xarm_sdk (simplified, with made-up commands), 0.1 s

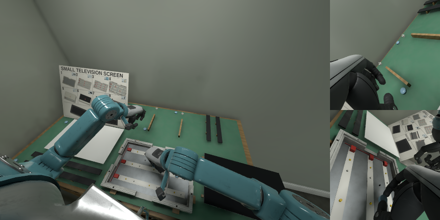R 304 160 43, 2 4 -100, 33 94 5, 3, tips 18 33 106, 18 59 108, 6 44 64. L 434 320 93, 5 0 -100, -100 5 -5, 12, tips 17 -28 106, 18 -66 108, 6 -43 74. Base. Head 25 44. Camera 140 36 553, 65 31 -69, 43 -90 0
right.set_servo_cartesian([303.7, 160.1, 43.3, 177.4, 0.1, 160.5])
right.set_gripper_position(31)
right.move_thumb(17.6, 32.9, 106.2)
right.move_index(18.3, 59.2, 108.2)
right.move_middle(6.5, 43.5, 63.7)
left.set_servo_cartesian([433.5, 319.8, 92.7, -177.0, 0.4, -93.0])
left.set_gripper_position(108)
left.move_thumb(17.3, -27.6, 106.3)
left.move_index(17.8, -66.2, 108.1)
left.move_middle(6.3, -43.5, 74.1)
base.move(0.0, 0.0, 0.0)
head.move(25.5, 43.7)

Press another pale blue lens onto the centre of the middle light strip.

right.set_servo_cartesian([297.7, 162.4, 38.5, 177.1, 0.0, 161.9])
right.set_gripper_position(0)
right.move_thumb(17.8, 37.6, 103.2)
right.move_index(19.5, 52.9, 105.1)
right.move_middle(6.5, 44.6, 63.0)
left.set_servo_cartesian([433.7, 319.7, 92.8, -176.9, 0.4, -93.0])
left.set_gripper_position(110)
left.move_thumb(17.3, -27.8, 106.3)
left.move_index(17.8, -66.3, 108.2)
left.move_middle(6.3, -43.4, 74.8)
base.move(0.0, 0.1, 0.0)
